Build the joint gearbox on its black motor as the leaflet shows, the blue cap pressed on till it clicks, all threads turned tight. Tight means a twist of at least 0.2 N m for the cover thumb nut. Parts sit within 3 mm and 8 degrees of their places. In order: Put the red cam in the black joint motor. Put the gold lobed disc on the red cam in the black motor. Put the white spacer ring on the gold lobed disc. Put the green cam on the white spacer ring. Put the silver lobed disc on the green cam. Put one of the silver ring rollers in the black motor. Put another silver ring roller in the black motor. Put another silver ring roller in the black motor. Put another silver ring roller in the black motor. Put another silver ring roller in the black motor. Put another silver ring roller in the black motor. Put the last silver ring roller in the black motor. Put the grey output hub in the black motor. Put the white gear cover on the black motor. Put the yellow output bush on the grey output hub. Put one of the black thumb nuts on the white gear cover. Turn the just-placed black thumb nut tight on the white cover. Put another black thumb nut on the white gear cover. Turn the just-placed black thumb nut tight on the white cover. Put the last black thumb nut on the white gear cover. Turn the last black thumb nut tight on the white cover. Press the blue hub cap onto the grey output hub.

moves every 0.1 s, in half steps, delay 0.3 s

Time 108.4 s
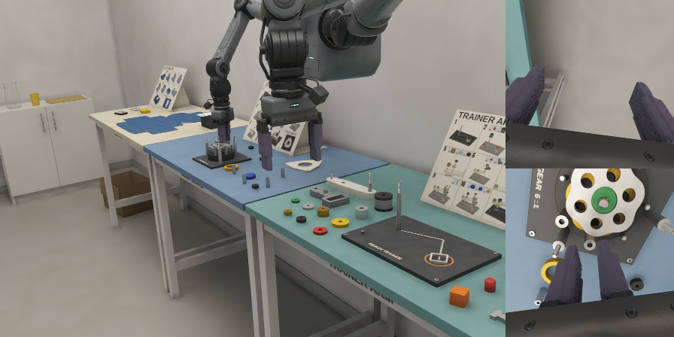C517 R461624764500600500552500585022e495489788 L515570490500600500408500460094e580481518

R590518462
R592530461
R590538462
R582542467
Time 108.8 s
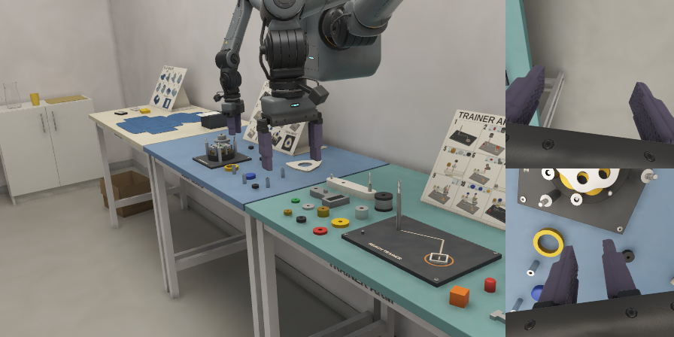C517 R475617759500600500552500585030e497480785 L515570490500600500408500460094e580481518

R568546472
R547546480
R526542489
R509524496
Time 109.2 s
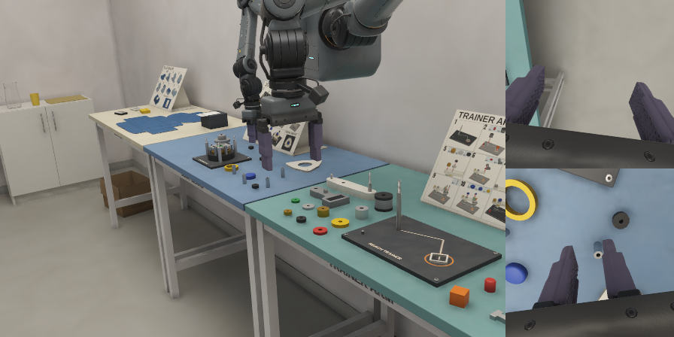C517 R494625750500600500552500585030e498489789 L515570490500600500408500460094e580481518

hold
hold
R501500502
hold
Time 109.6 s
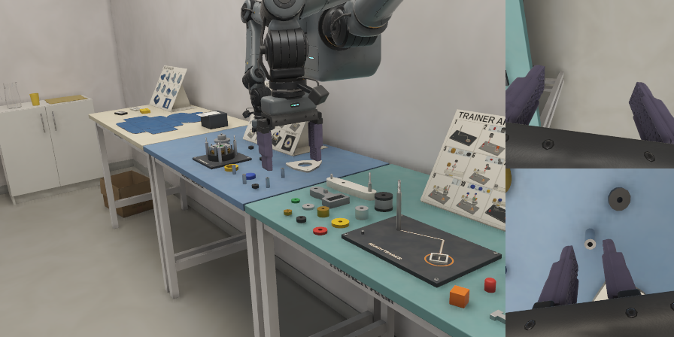C517 R501633747500600500552500585030e500500793 L515570490500600500408500460094e580481518

R500508500
R500524500
R500532500
R500532500
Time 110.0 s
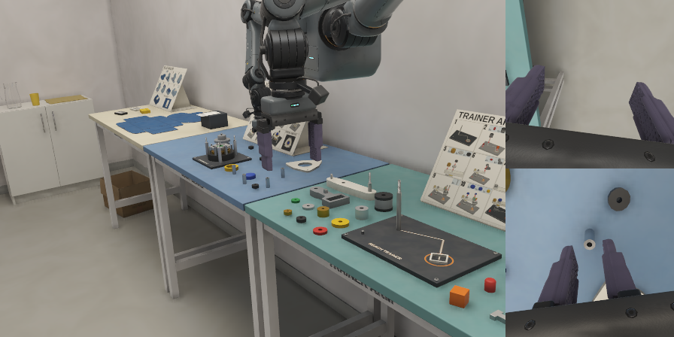C517 R501633747500600500552500585030e500500792 L515570490500600500408500460094e580481518

R499522498
R500510500
R500502500
hold
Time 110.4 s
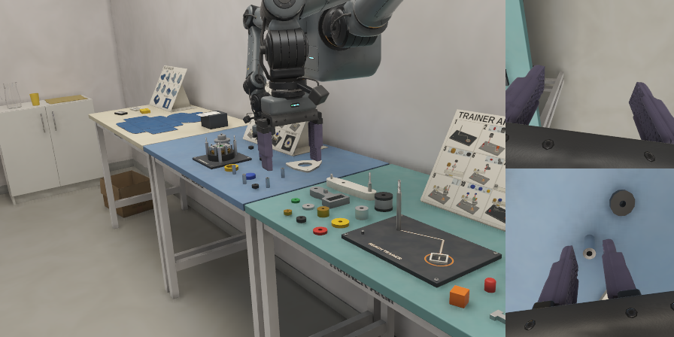C517 R501639748500600500552500585030e502507794 L515570490500600500408500460094e580481518

R499500498500500500470
hold
R500500500
hold
